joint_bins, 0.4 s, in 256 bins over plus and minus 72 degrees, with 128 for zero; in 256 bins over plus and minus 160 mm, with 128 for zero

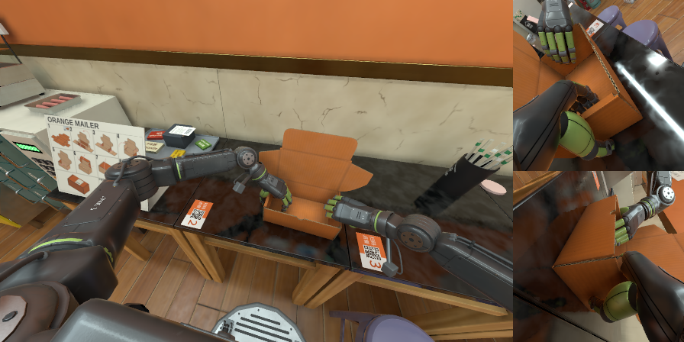R joints 45 64 -66 115 74 -25 -52, 470 -168 35, 59 10 -80, 8 98 18, 10, tips 15 35 123, 22 60 125, 4 61 125, -12 62 121, -28 62 109. L joints 71 32 -85 86 104 -56 -52, 471 41 16, 1 -3 -100, 8 100 -3, 55, tips 15 -12 124, 21 -83 125, 4 -81 125, -13 -82 122, -28 -85 109. Torso joints 337. Base. Camera 100 17 549, 70 17 -70, 23 -97 0

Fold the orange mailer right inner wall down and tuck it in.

125 126 126 124 128 132 125 1 128 121 131 128 132 129 128 130 130 128 129 129 127 129 128 128 128 128 128 128 128 128 137 129 128 128 129 128 128 128 128 128 128 128 128 128 128 128 128 128 128 128
